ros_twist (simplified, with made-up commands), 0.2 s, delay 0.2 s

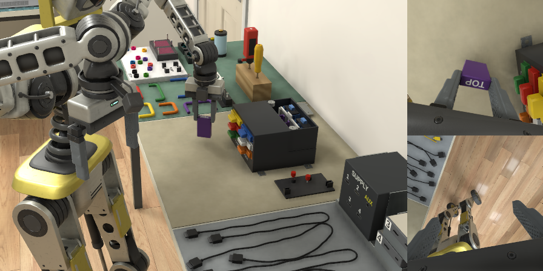R 290 -349 413, 0 0 -100, -29 -96 0, 110. L 222 396 94, 0 0 -100, 100 8 0, 42. Base. Camera 691 -1079 931, -26 82 -50, 95 31 1

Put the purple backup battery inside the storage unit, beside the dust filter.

right_twist: {linear: {x: 0.000, y: 0.000, z: 0.000}, angular: {x: 0.00, y: 0.00, z: 0.00}}
right_gripper: {position: 0.110}
left_twist: {linear: {x: 0.117, y: -0.097, z: 0.161}, angular: {x: 0.01, y: -0.01, z: 1.22}}
left_gripper: {position: 0.035}
cmd_vel: {linear: {x: 0.000, y: 0.000}, angular: {z: 0.00}}
